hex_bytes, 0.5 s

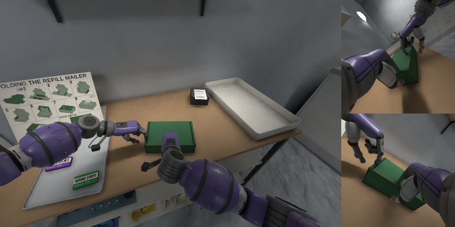R -13 508 342, -1 95 32, -1 -32 95, 29, tips 15 16 124, 15 77 125, 6 44 74, -10 40 66. L -137 504 384, 38 92 14, -86 40 -32, 14, tips 15 -26 124, 15 -67 125, 6 -43 74, -10 -40 66. Base. Head 0 42. Camera 580, 0 67 74, 100 0 0

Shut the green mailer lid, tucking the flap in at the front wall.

7F57D86ED800800800B558008008008038128028008008008008008007F5790726800800800EC8800800800800800800800800800800800800800800800800800
